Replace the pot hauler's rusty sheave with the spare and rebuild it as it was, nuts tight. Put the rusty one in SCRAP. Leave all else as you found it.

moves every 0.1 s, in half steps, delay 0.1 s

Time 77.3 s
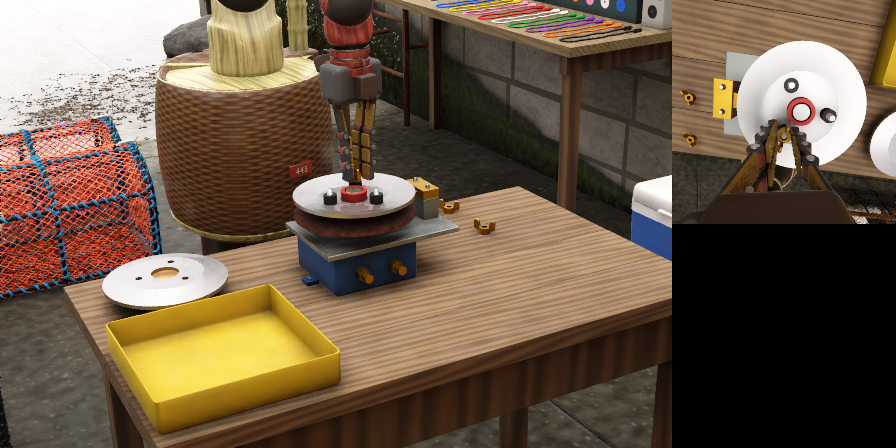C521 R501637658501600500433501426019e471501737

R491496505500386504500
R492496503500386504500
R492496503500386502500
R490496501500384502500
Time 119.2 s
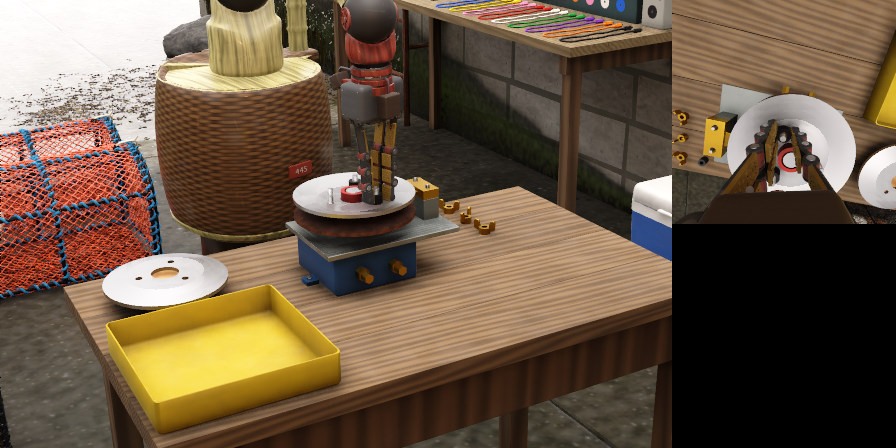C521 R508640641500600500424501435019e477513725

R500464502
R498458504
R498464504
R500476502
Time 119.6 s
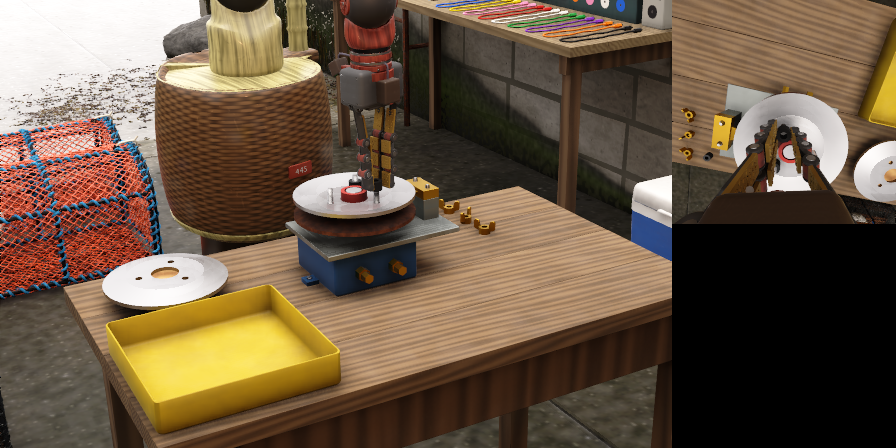C521 R508634642500600500424500435019e476510727

R502486502
hold
hold
hold
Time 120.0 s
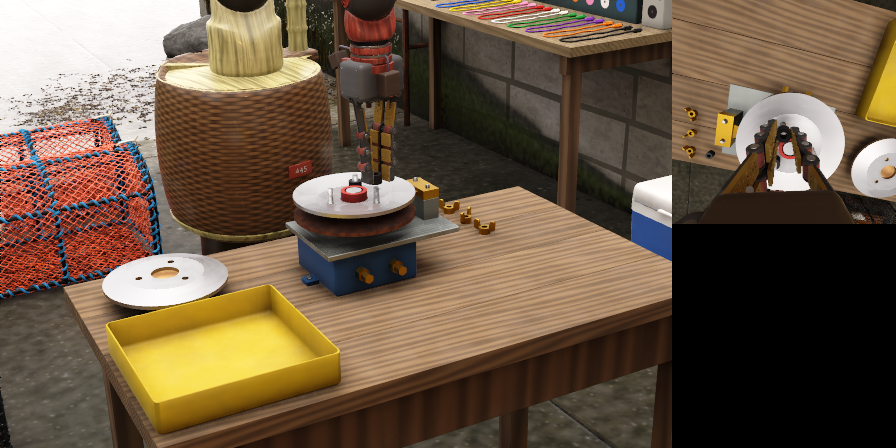C521 R508632641500600500424500435019e476509728

hold
hold
R501496506
hold
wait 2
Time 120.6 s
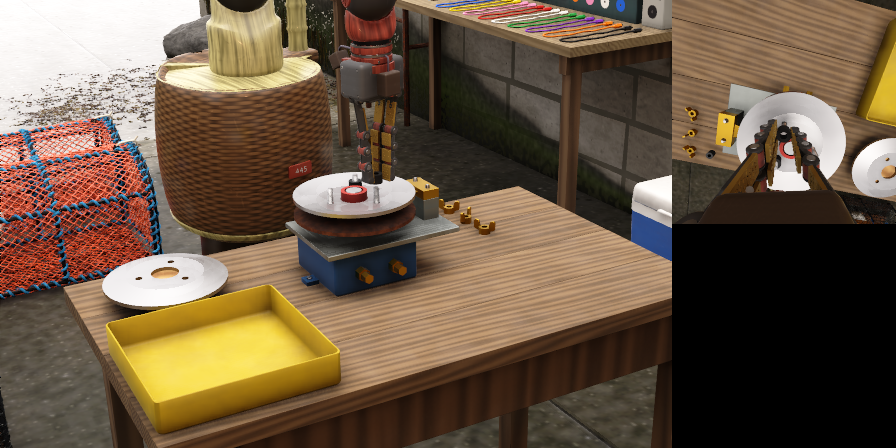C521 R508632642500600500424500435019e476509728

R502484504
R507474509
R522474523
R536484540
R557494561500498500500
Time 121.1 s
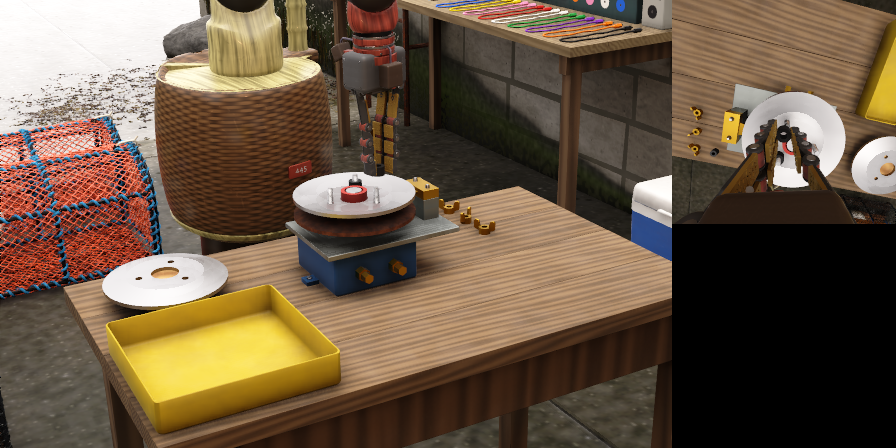C521 R511629645500600500424500435019e477506731

R574496577
R586498590502496500500
R590500593
R583512586
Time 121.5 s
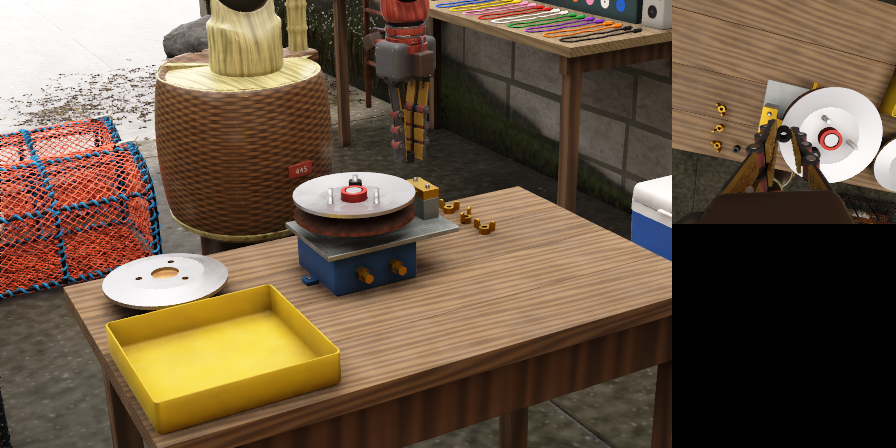C521 R527629660500600500426500433019e485502740

R572530575500498498500
R556554557
R539572543500498498500
R523596525
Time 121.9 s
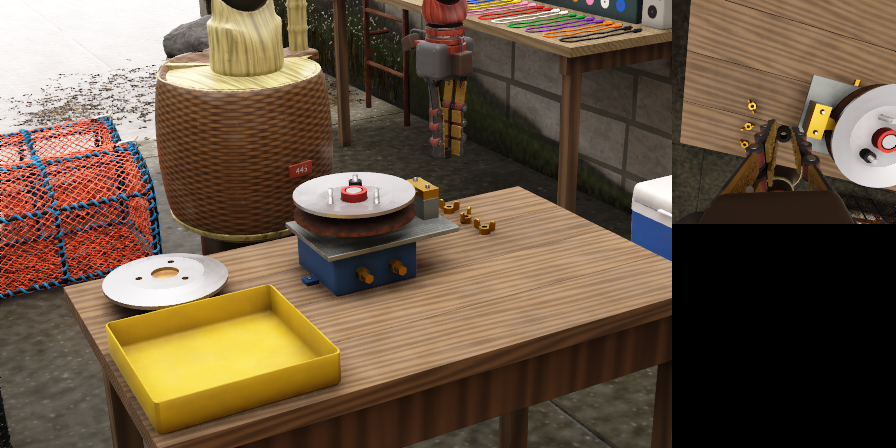C521 R542637675500600500426500432019e493505743

R511614513500498498500
R502618504
R498608500
R496582500
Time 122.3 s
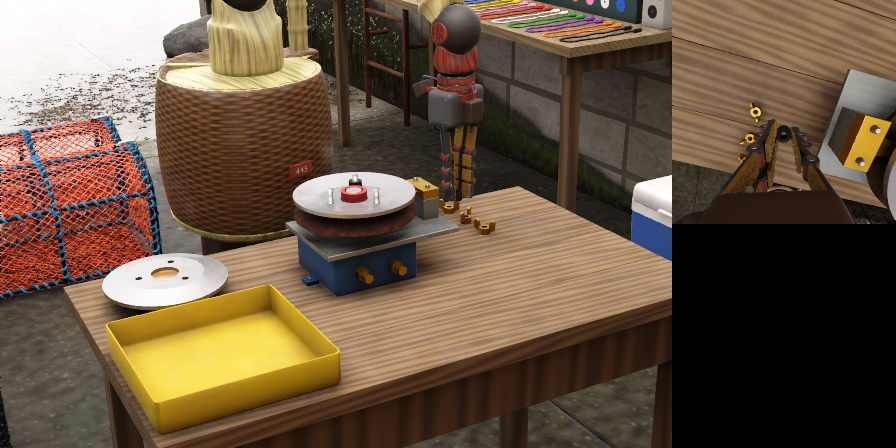C521 R545661677500600501427500432019e499518736

R496558502
R496536500
R496522500500498500515
hold
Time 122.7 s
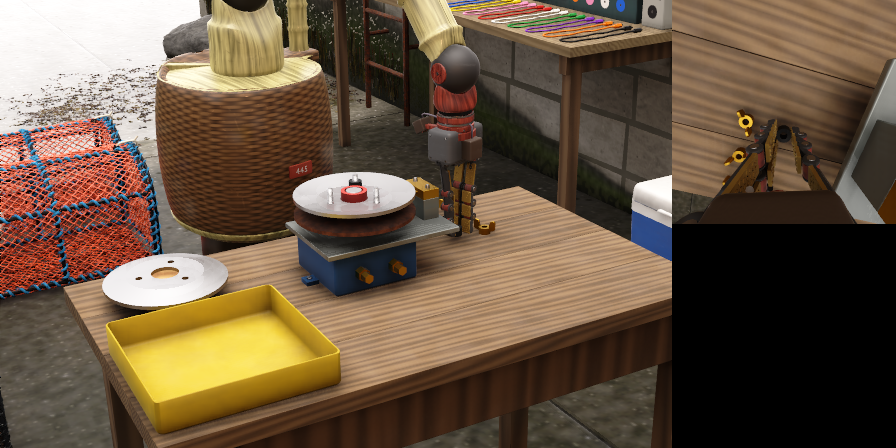C521 R545673677500600500427500432019e502524734

R498500500500500500500
hold
hold
hold
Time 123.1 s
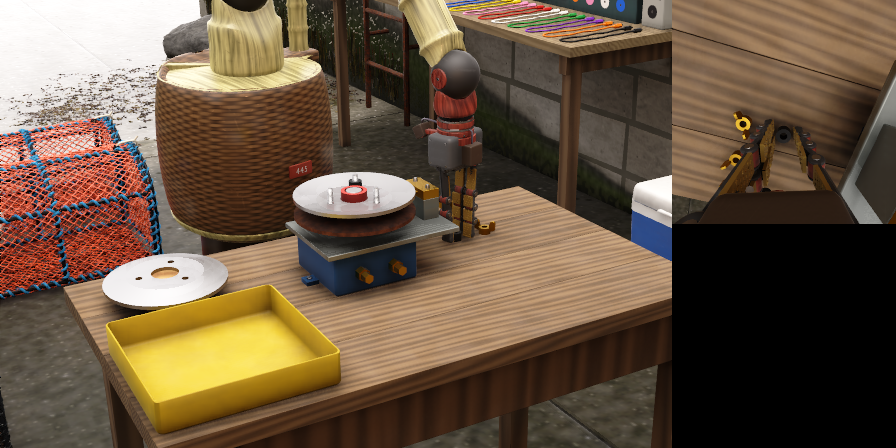C521 R545673677500600500427500431035e502525733

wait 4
R496498500
hold
R496498500
hold
